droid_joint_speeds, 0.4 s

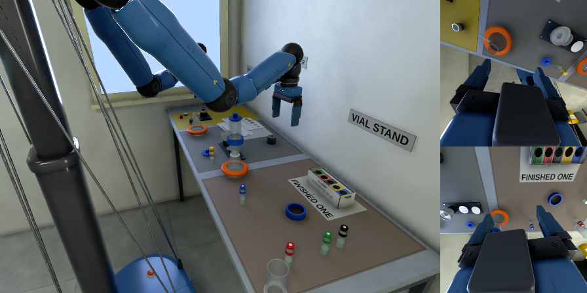R joints -12 36 74 0 -110 12, 625 -99 1059, 0 0 -100, 0 -100 0, 94. L joints 23 20 94 0 -114 -23, 510 401 1025, 0 0 -100, 0 -100 0, 94. Torso joints 816. Base. Camera -16 -806 1419, 41 79 -46, 88 -47 -2

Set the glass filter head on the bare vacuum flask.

[0.00, 0.00, 0.00, 0.00, 0.00, 0.00, 0.00, 0.00, 0.00, 0.00, 0.00, 0.00, 0.00, 0.00, 0.000, 0.049, 0.043, -0.015]
